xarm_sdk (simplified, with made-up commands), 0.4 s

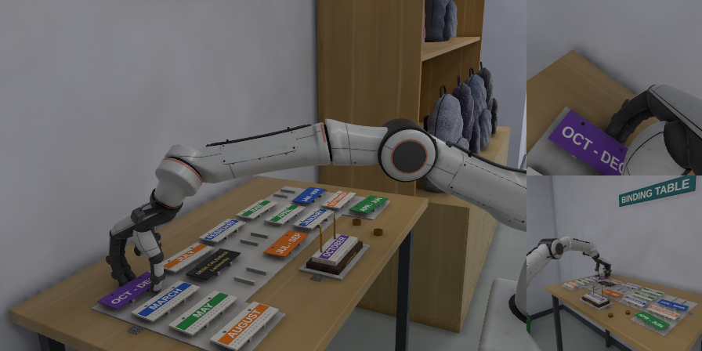R 848 331 21, 0 1 -100, 100 -6 0, 62, tips 21 25 176, 34 108 178, 9 108 178, -14 57 94, -30 55 85. Base. Camera 137 1026 542, 47 -83 -30, -88 -48 -5
arm.set_servo_cartesian([848.4, 331.0, 21.2, -179.8, -0.4, 86.8])
arm.set_gripper_position(388)
arm.move_thumb(21.3, 24.6, 176.4)
arm.move_index(34.0, 108.2, 178.1)
arm.move_middle(9.3, 108.2, 177.8)
arm.move_ring(-13.9, 56.8, 93.5)
arm.move_little(-30.0, 55.2, 84.6)
base.move(0.0, 0.0, 0.0)

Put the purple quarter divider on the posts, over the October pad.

arm.set_servo_cartesian([848.4, 331.2, 20.9, -179.8, -0.3, 86.8])
arm.set_gripper_position(332)
arm.move_thumb(21.3, 28.4, 176.4)
arm.move_index(34.0, 103.9, 178.1)
arm.move_middle(9.3, 103.8, 177.9)
arm.move_ring(-13.9, 56.8, 93.4)
arm.move_little(-30.5, 55.9, 84.1)
base.move(0.0, 0.1, 0.0)
